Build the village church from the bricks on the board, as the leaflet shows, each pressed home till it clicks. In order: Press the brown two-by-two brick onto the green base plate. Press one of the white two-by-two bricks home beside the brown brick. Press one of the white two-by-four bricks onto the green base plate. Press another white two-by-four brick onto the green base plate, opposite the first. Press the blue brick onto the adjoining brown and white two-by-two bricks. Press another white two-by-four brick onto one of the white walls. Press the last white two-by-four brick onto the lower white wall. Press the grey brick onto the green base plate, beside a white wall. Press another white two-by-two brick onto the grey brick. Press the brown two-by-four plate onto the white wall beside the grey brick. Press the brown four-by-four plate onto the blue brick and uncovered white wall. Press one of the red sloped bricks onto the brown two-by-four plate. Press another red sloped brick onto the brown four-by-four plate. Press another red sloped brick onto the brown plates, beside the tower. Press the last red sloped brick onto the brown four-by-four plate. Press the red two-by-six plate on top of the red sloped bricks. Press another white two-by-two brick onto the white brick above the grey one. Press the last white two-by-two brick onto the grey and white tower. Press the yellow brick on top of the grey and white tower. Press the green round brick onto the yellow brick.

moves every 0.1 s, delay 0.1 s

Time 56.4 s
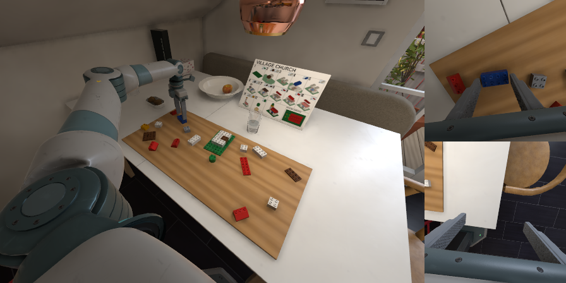C544 R618565254500600500579500439128e647512175 L453635445500600500558500419065e416555369 E538543

L499507499
hold
hold
hold
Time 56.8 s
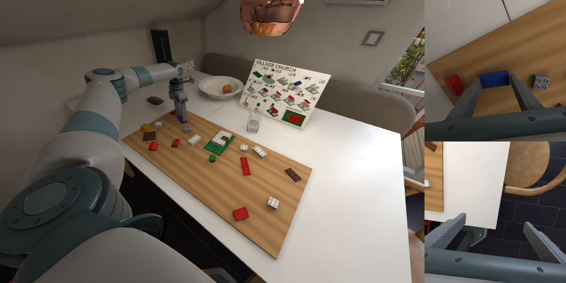C544 R618565254500600500579500439128e647512175 L453637445500600500558500419065e416556369 E538543

L500499499500499500460
L500499499500499500460
L500499499500500500460
L500499499500500500490
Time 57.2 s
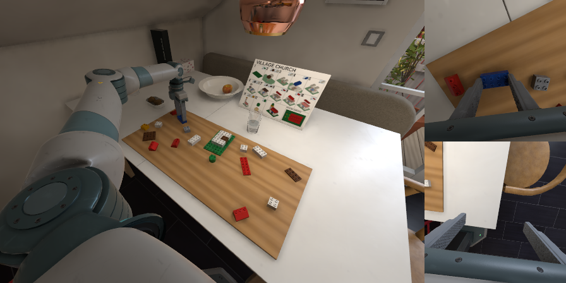C544 R618565254500600500579500439128e647512175 L453637445500600500559500419057e416556369 E538543

L500498499500500500490
L500494499500500500490
L500487499
L502474497
L505464494501499500500
L516461486500497500500
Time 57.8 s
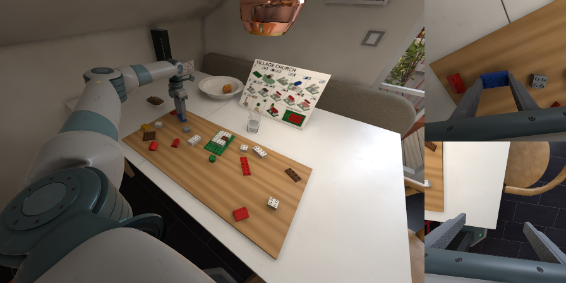C544 R618565254500600500579500439128e647512175 L454631444500600500559500419057e415554368 E538543

L528465476500494500500
L542475467500492500500e499487499
L550484460500490500500
L554491457500489500500
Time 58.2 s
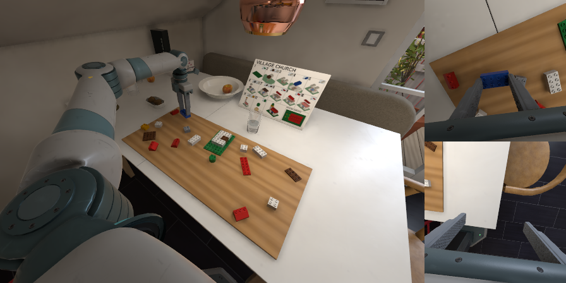C544 R618564254500600500579500439128e647512175 L462623438500600501564501423057e414551368 E538543

L555495455499489500500
L556496455499489499500
L556497455499489499500
L556498455499489499500e522495508
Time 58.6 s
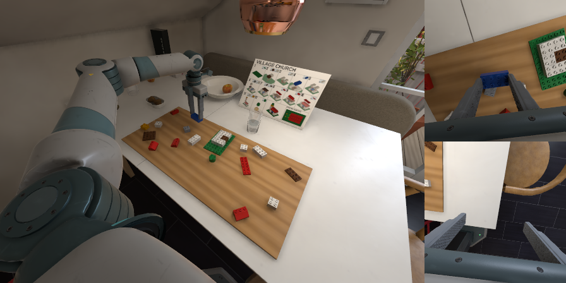C544 R618564254500600500579500439128e647512176 L482621423500600501574501432057e416549369 E538543

L555499455499489500500e524495508
L556499455500489500500
L554501456500489500500
L548507461500491500500
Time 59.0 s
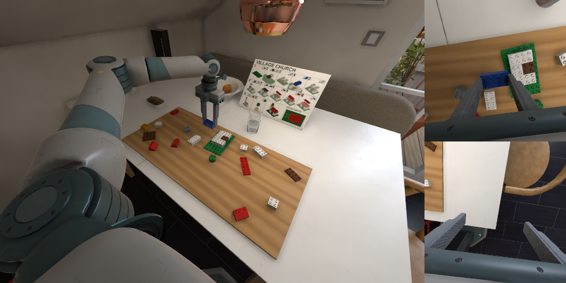C544 R618564254500600500579500439128e647512176 L497621411499600501580501440057e421548371 E538543

L539513468499492499500
L525516479
L513515488
hold
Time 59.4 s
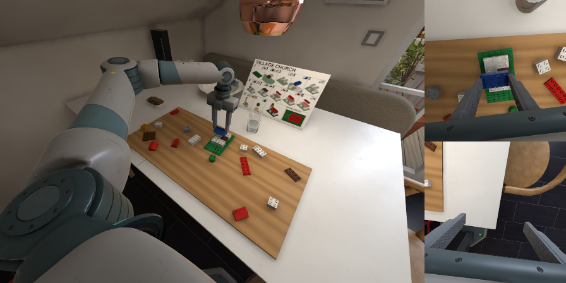C544 R618565254500600500579500439128e647512176 L510626402500600500585500447057e430550373 E538543

hold
L500501499
L500500499
hold
hold
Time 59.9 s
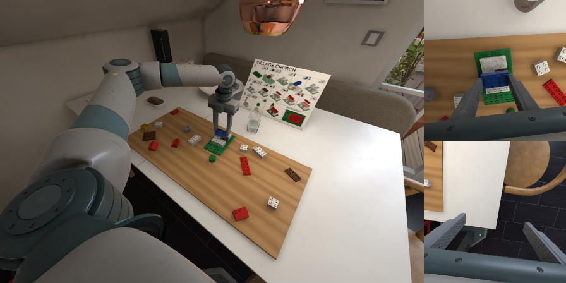C544 R618565254500600500579500439128e647512176 L510627402500600500585500448057e430551373 E538543

L500501499
L500503499
L500505500
L500505500
L500504500
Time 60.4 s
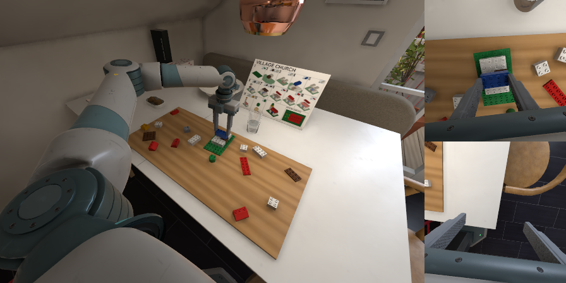C544 R618565254500600500579500439128e647512176 L510628402500600500585500448057e430551373 E538543

L499503499
L499502499
L499502499
L500503499
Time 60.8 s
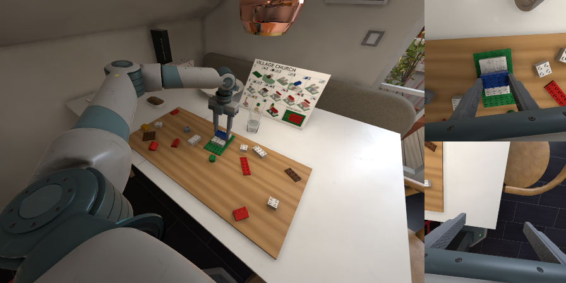C544 R618565254500600500579500439128e647512175 L510630402500600500585500448057e430552373 E538543

L500505499e505498501
L500512499e504502501
L500519499
L499520499500500500500
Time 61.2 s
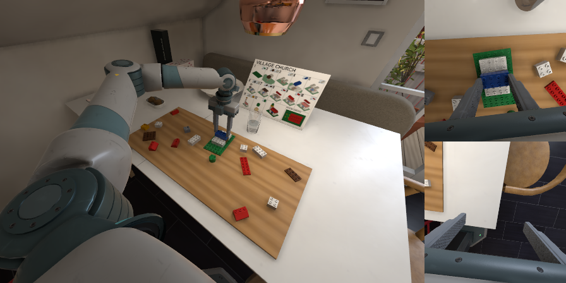C544 R618564254500600500579500439128e647512176 L511630402500600500585500448057e431551374 E538543

L499517499
L499508499
L499502499
L499500499
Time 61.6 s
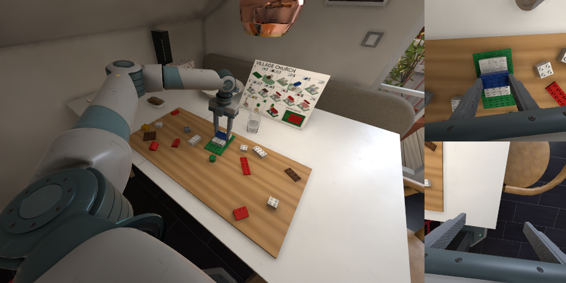C544 R618565254500600500579500439128e647513177 L511631403500600501585500448057e431552375 E538543

hold
hold
hold
hold
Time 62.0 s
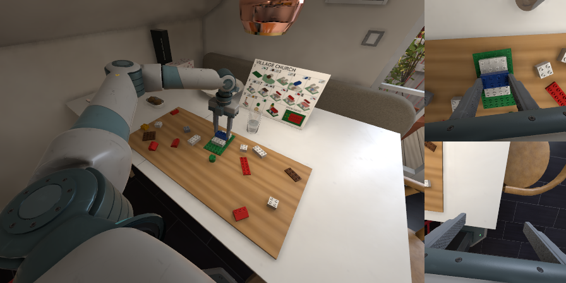C544 R618565254500600500579500439128e647512176 L510631402500600500585500448057e431552374 E538543

hold
L499500499500500500510
L499500499500500500508
hold
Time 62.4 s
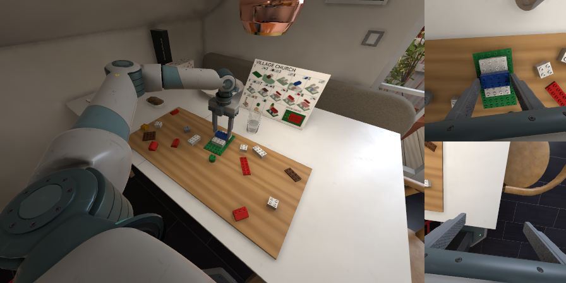C544 R618564254500600500579500439128e647512176 L510631402500600500585500448065e431552374 E538543

hold
L500495499
L500490499
L506482496500502500500
L517474491500505500500
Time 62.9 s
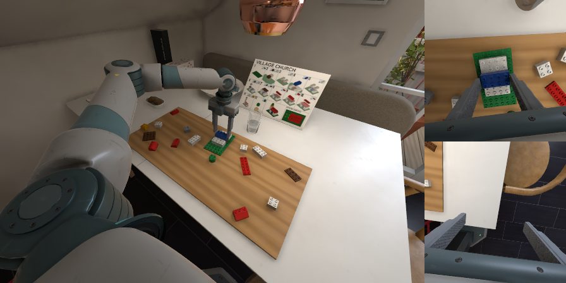C544 R618564254500600500579500439128e647512175 L511629401500600500585500447065e431551373 E538543

L532474482500510500500
L546481474500515500500e540489506
L557492468500518500500
L562501466500520500500
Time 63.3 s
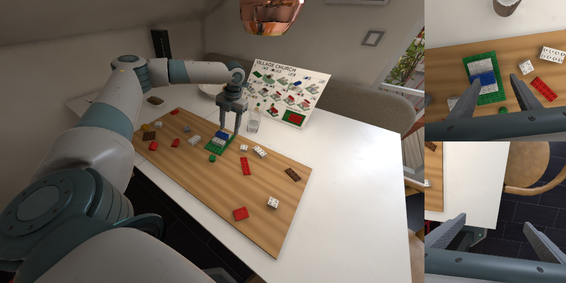C544 R618564254500600500579500439128e647512176 L523622395500600500577500436065e440547375 E538543

L564507465500520500500
L564512464500520500500
L560517466500519500500e560507499
L553522470500517500500
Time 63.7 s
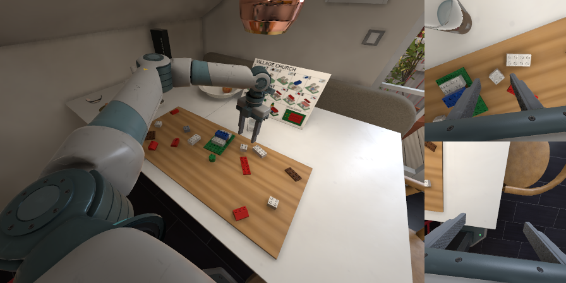C544 R618564254500600500579500439128e647512176 L543625385499600500562500421065e459549376 E538543

L540523478500513499500
L524521486
L511515493
L503508497
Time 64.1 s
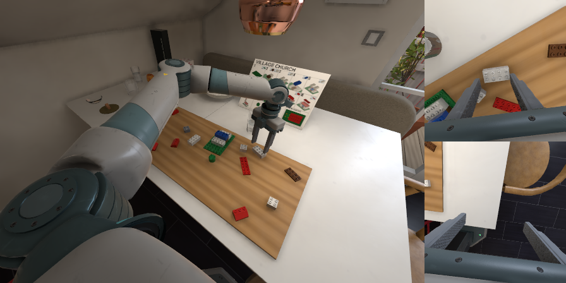C544 R618564254500600500579500439128e646512176 L553633379499600500553500415065e469552376 E538543

hold
hold
hold
hold
hold
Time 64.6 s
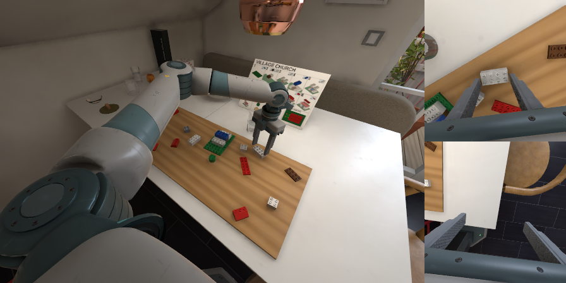C544 R618564254500600500579500439128e647512175 L554634379500600500552500415065e469553376 E538543

hold
L499499500
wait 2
L499502501
L499506501
L500509501
L500509501
L500506500
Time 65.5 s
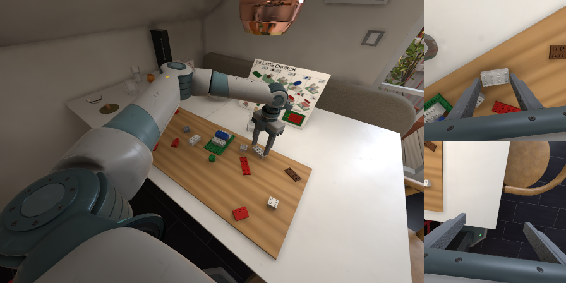C544 R618564254500600500579500439128e647512176 L554635380500600500552500415065e470554376 E538543

hold
hold
hold
L499499500500499500460
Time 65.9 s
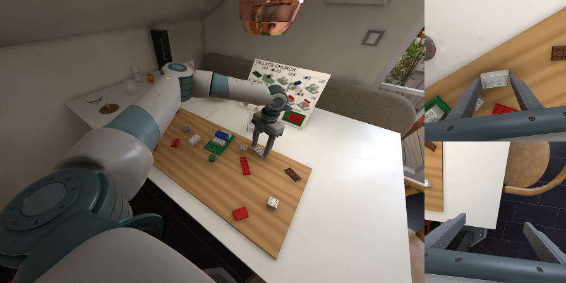C544 R618564254500600500579500439128e647512175 L554637380500600500552500415065e470555376 E538543

L499499500500499500460
L499499500500500500460
L499499499500500500490
L499496499500500500490
L499491499500500500490
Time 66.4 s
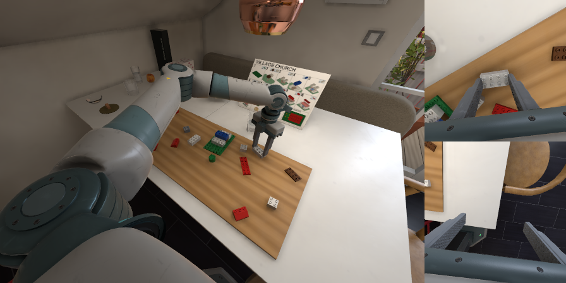C544 R618564254500600500579500439128e647512175 L554637380500600500553500415057e470555376 E538543

L498481500
L496468501500499500500
L487460504500497500500
L472459508500492500500e474477502
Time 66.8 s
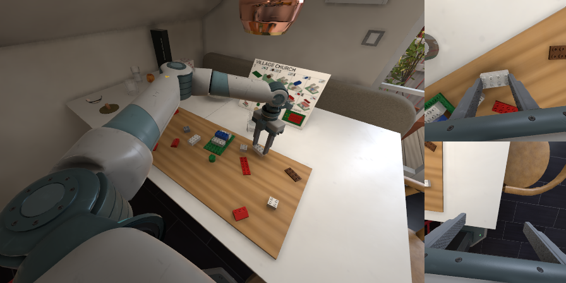C544 R618564254500600500579500439128e647512175 L553631380500600500553500415057e468551376 E538543

L455465513500488500500
L442472517500485500500
L435480519500483500500
L432485520500482500500
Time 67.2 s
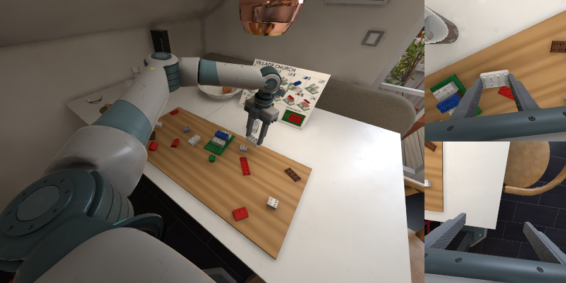C544 R618565254500600500579500439128e647512175 L540620384500600501563500423057e453546376 E538543

L431490521500481501500
L430493521499481501500e440500492
L435500519499482501500e444501490
L443509516500484500500e453503490
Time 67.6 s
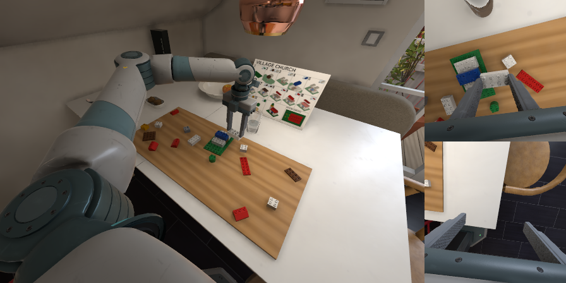C544 R618565254500600500579500439128e647512175 L519618390500600500578500437057e433546374 E538543

L458516512500488500500e466507492
L474517507
L488513503
hold
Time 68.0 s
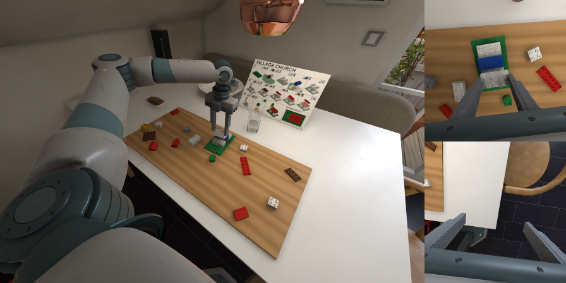C544 R618564254500600500579500439128e647512176 L506622394500600500585500447057e424548371 E538543

hold
hold
hold
hold
hold
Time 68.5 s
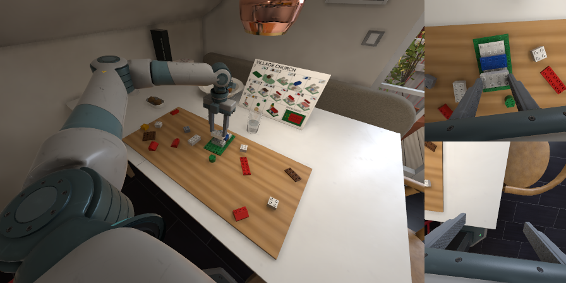C544 R618564254500600500579500439128e647512176 L506623394500600500585500447057e424548371 E538543

hold
L500499499
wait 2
L501503499
L502507500
L502512500
L501514501
L501513500
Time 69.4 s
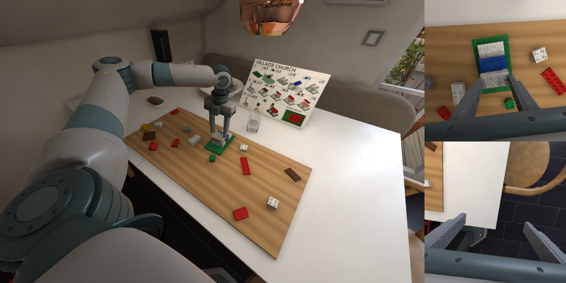C544 R618564254500600500579500439128e647512176 L506626394500600500585500447057e424549372 E538543

L500510500
L500506500
L500504500
hold
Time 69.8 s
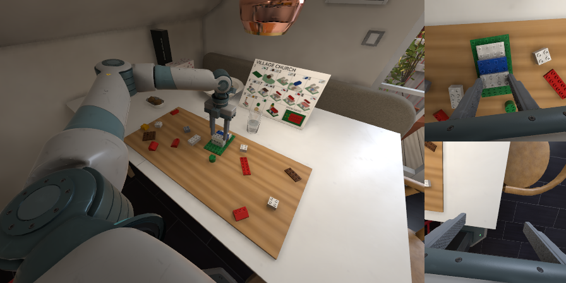C544 R618564254500600500579500439128e647512176 L506629395500600500585500447057e425551372 E538543

L500502499
L499503499
L499505499
L500512499
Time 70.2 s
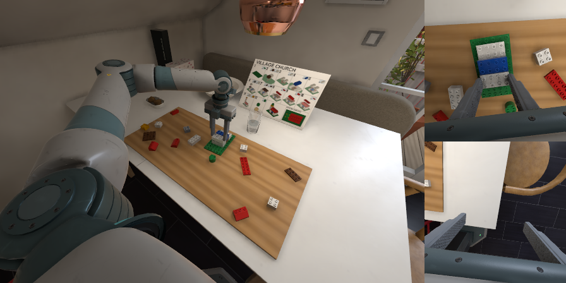C544 R618564254500600500579500439128e647512176 L506630395500600500585500448057e425551372 E538543

L500518499
L499519499
L499517499
L499508499
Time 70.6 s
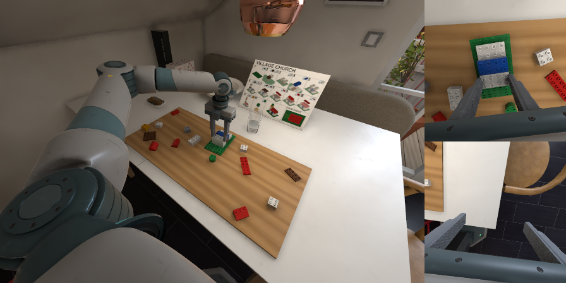C544 R618565254500600500579500439128e647513177 L507631396500600501585500447057e426552373 E538543

L499502499
L499500499
hold
hold
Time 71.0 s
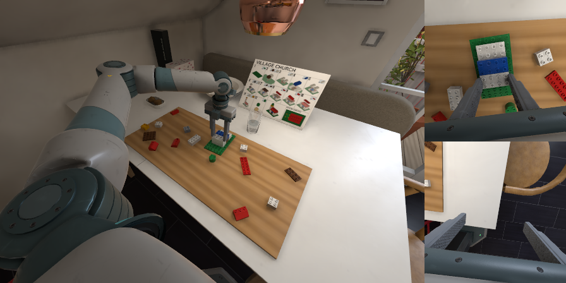C544 R618565254500600500579500439128e647512176 L507631395500600500585500448057e425552372 E538543

hold
hold
hold
L499500499500500500510
L499500499500500500508
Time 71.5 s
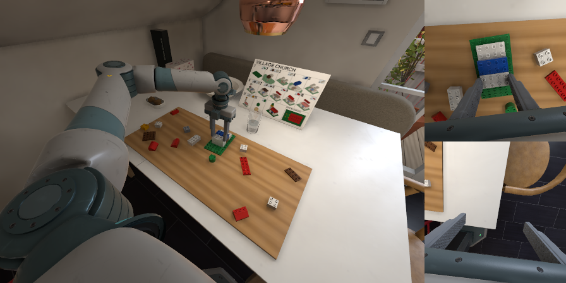C544 R618564254500600500579500439128e647512176 L506631395500600500585500447057e425552372 E538543

hold
hold
L499499499
L499495499
L498489499500498500500
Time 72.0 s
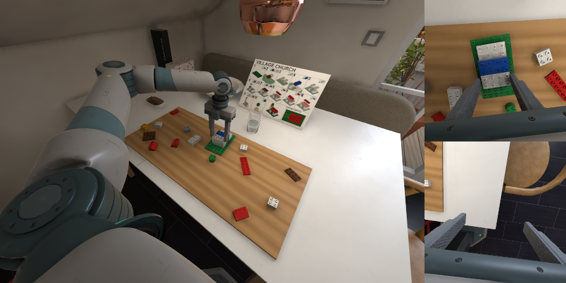C544 R618564254500600500579500439128e647512176 L506631395500600500585500448065e425552372 E538543

L493480501500491500500
L487475502500482500500
L480478503500473500500e485491495
L475485504500467500500e483492494
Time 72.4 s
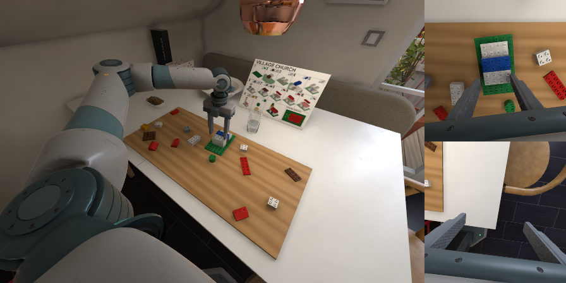C544 R618564254500600500579500439128e647512176 L504625395500600500590500457065e422550371 E538543

L472493504500464500500
L471497504500463500500
L471498504500462500500
L471499504500462500500
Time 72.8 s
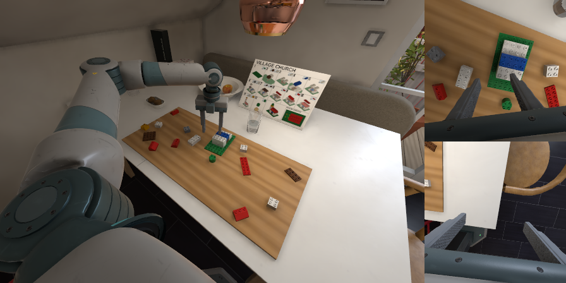C544 R618565254500600500579500439128e647512176 L496623397500600500600500494065e415549368 E538543

L471499505500462500500
L471499505500462501500
L471499505500462501500
L471500504500462500500
